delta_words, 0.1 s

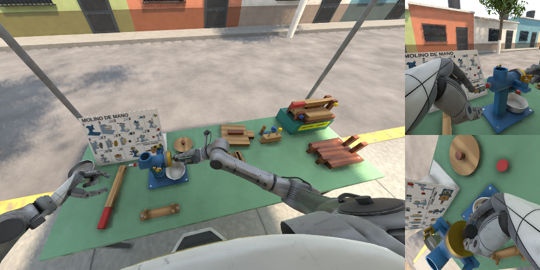R -129 589 362, -98 3 -18, -3 94 34, 23, tips 15 31 133, 26 71 135, 7 70 134, -11 47 60. L -400 548 217, 63 72 30, 6 34 -94, 20, tips 14 -25 134, 17 -76 135, 7 -47 80, -10 -43 71. Base. Head -12 49. Camera 759, 0 75 66, 100 0 0

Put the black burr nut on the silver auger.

R left 4 close 15t496519494i499492497m500495498r500499500 L right 0 tipaway 0 open 1t500500500i500500500m500500500r500500500 B500500500 E500500
